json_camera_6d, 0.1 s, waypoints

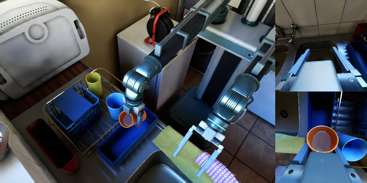R -23 121 815, -6 64 77, -73 -55 40, 63. L 161 228 608, -56 82 8, -74 -55 40, 80. Camera 1740, 1 -60 -80
{"right": {"position": [-0.023, 0.121, 0.815], "rotation": [-0.681, 0.534, -0.501, -0.730, -0.554, 0.401], "gripper": 0.063}, "left": {"position": [0.161, 0.228, 0.608], "rotation": [-0.374, -0.165, -0.913, -0.737, -0.545, 0.400], "gripper": 0.080}}

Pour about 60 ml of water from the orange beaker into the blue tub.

{"right": {"position": [-0.021, 0.118, 0.814], "rotation": [-0.679, 0.657, -0.328, -0.730, -0.555, 0.398], "gripper": 0.054}, "left": {"position": [0.161, 0.227, 0.608], "rotation": [-0.368, -0.173, -0.913, -0.737, -0.545, 0.400], "gripper": 0.080}}
